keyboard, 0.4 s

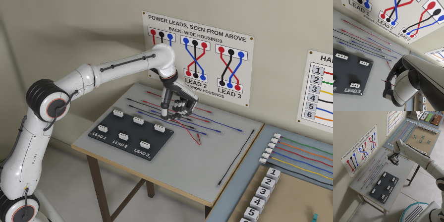R -45 1093 1249, -24 90 -35, 72 41 56, 0, tips 25 55 155, 26 75 157, 9 64 88, -14 61 79, -31 59 72. Base. Camera 2030, -4 64 77, 100 6 0

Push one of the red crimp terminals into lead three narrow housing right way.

> a29 f20 k17 q4 l24
